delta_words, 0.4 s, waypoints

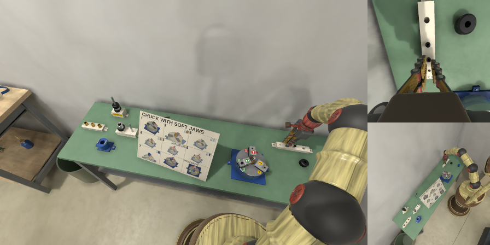R 620 873 480, 0 100 1, -20 1 -98, 11. Base. Camera 922, 0 81 59, 100 0 0

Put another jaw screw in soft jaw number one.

R left 8 up 53 near 2 cw 5 close 11 B500500500
